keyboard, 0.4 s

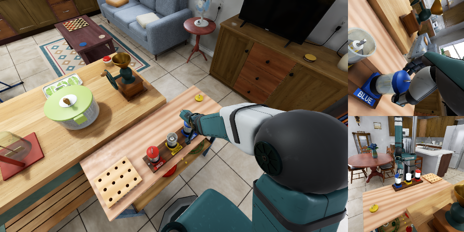R 80 665 393, 25 94 22, -60 -3 80, 61, tips 15 9 124, 24 85 126, 7 85 125. Base. Head 50 57. Camera 805, 0 84 54, 100 0 0

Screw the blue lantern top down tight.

> a1 f1 s1 i9 q12 l9 x11 thumb 0 6 0 index 0 -4 0 middle 0 -4 0
